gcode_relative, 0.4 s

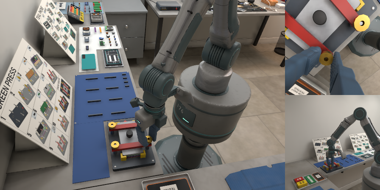R 458 154 64, -4 -1 -100, -98 -19 4, 25. Base. Camera 754 540 657, -41 -65 -64, -87 49 6

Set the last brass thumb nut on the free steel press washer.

G91 G1 X3.8 Y9.5 Z-0.2 A0.2 B-0.2 C-51.1 S17.1
